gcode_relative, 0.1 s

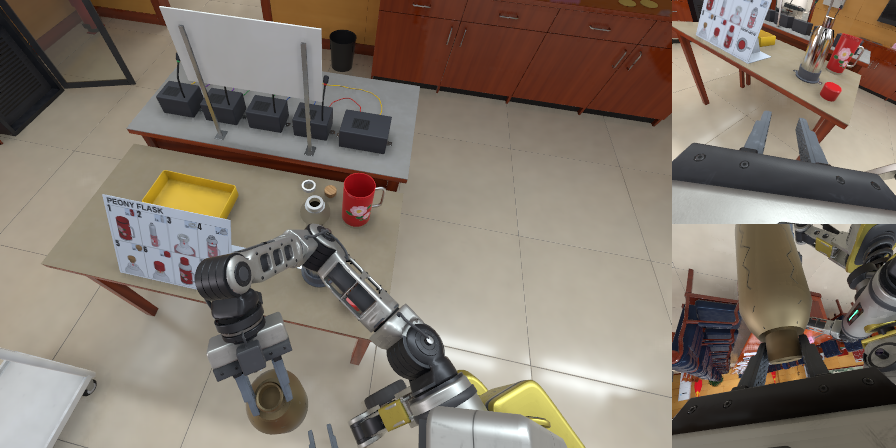R 329 -250 514, 3 74 -67, -100 4 0, 41. L 285 -173 147, -14 -93 -34, -99 15 0, 36. Base. Camera 266 -175 1089, -24 -47 -85, -90 43 2

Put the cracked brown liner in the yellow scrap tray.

T1 G91 G1 X0.0 Y0.0 Z0.0 A0.0 B0.0 C0.0 S1.3
M100 (base) 29.7 -1.0 -3.6
